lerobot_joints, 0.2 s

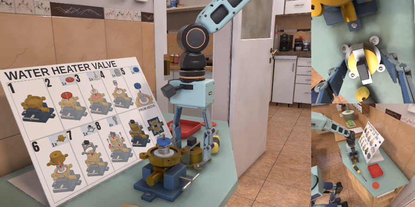R joints 21 26 41 114 -23 48 -50, 452 97 878, 0 0 -100, 99 -13 0, 71. Torso joints 285. Base. Camera 240 718 1157, 44 -87 -23, -90 -44 -3
{"j1.pos": 20.7, "j2.pos": 26.3, "j3.pos": 40.6, "j4.pos": 114.1, "j5.pos": -22.7, "j6.pos": 47.7, "j7.pos": -49.8, "grip.pos": 52, "t1.pos": 284.6, "forward.pos": 0.0, "left.pos": 0.0, "turn_left.pos": 0.0}

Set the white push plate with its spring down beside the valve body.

{"j1.pos": 21.3, "j2.pos": 23.8, "j3.pos": 42.4, "j4.pos": 112.0, "j5.pos": -20.1, "j6.pos": 51.7, "j7.pos": -51.1, "grip.pos": 52, "t1.pos": 284.7, "forward.pos": -0.1, "left.pos": 0.1, "turn_left.pos": 0.0}
